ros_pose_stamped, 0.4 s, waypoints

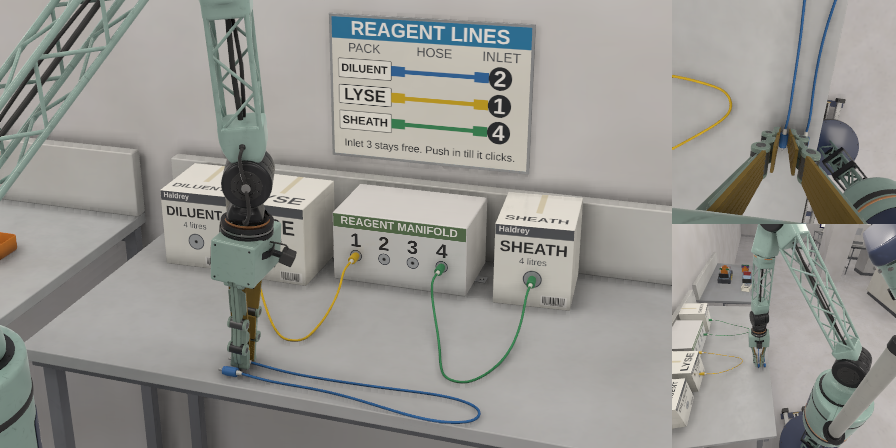R 522 27 927, -6 7 -100, -74 -67 0, 15. Base. Camera -118 -1606 1909, 42 82 -39, 89 -46 -2
pose: {position: {x: 0.5223, y: 0.0270, z: 0.9271}, orientation: {x: -0.913, y: 0.406, z: 0.040, w: 0.018}}
gripper: {position: 0.0153}
base: {forward: 0.0000, left: 0.0000, turn_left: 0.000}

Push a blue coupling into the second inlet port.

pose: {position: {x: 0.5651, y: 0.0372, z: 0.9863}, orientation: {x: -0.854, y: 0.519, z: 0.034, w: 0.024}}
gripper: {position: 0.0000}
